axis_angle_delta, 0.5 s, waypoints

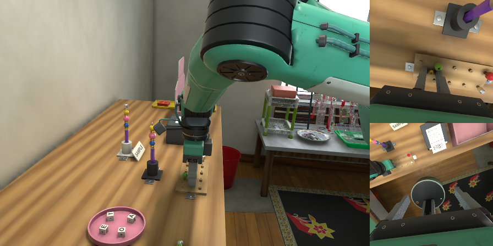R 479 -140 352, 0 0 -100, 0 -100 0, 110. L 566 107 21, 0 -1 -100, 18 -98 1, 22. Base. Camera 414 770 414, 25 -91 -33, -96 -28 5

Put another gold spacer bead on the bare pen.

right position: 0.0 0.0 0.0; rotation: 0.92 -0.38 -0.12 0.1
left position: 0.0 0.1 0.0; gripper: 0.8
base: 0.0 0.0 0.0
